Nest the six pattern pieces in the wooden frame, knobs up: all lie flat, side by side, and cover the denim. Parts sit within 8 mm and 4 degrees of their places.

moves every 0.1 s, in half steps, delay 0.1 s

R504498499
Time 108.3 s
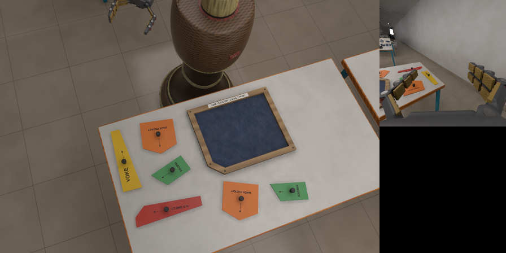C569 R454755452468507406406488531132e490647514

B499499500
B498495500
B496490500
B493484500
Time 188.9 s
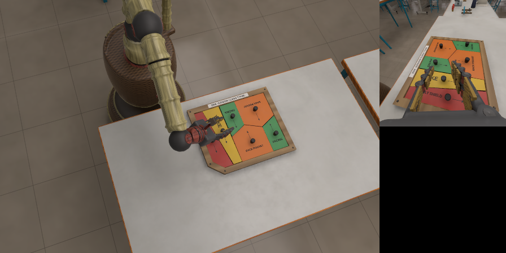C569 R551807373566560545556501417055e474733436

R460438476
R464458477
R473472484
R485488493
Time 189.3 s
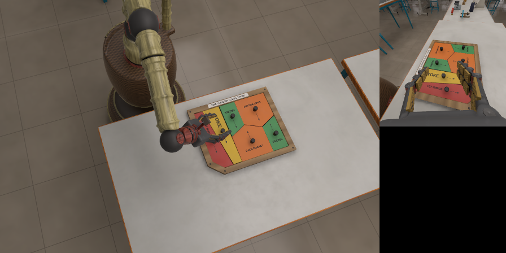C569 R544795368566560545556501417081e471729435

hold
hold
hold
hold
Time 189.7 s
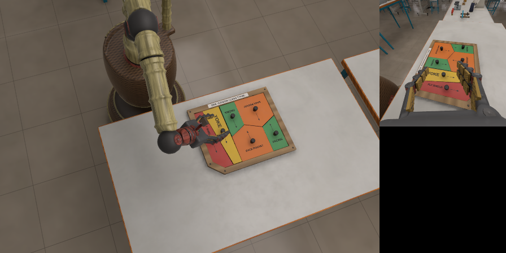C569 R542795367566560545556501417080e471729434

hold
hold
hold
hold
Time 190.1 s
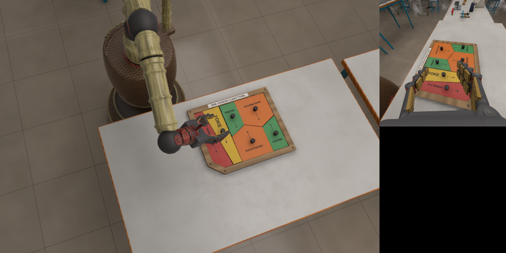C569 R542795367566560545556501417081e471729434

hold
hold
hold
hold
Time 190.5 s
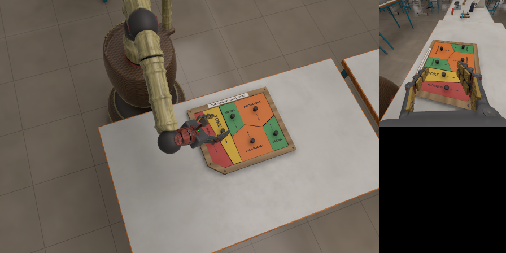C569 R542795367566560545556501417081e471729434

done
